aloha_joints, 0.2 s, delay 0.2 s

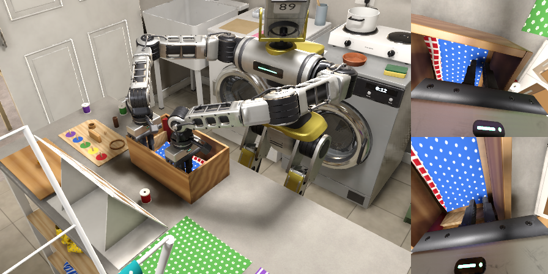R joints 97 49 -105 96 93 -80 -42, 470 -241 68, 0 0 -100, 100 -3 0, 16. L joints 100 -1 -110 69 107 -75 -26, 476 -49 68, 0 0 -100, 100 -3 0, 16. Torso joints 391. Base. Camera 1049 610 852, -57 -56 -59, -67 74 -5
[1.739, -0.016, -1.927, 1.204, 1.866, -1.301, -0.452, 0.15, 1.693, 0.853, -1.830, 1.680, 1.632, -1.394, -0.729, 0.15, 0.391, 0.000, 0.000, 0.000]

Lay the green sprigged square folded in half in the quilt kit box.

[1.826, -0.002, -1.888, 1.244, 1.921, -1.362, -0.433, 0.15, 1.783, 0.868, -1.802, 1.720, 1.694, -1.481, -0.710, 0.15, 0.390, 0.000, 0.000, 0.000]
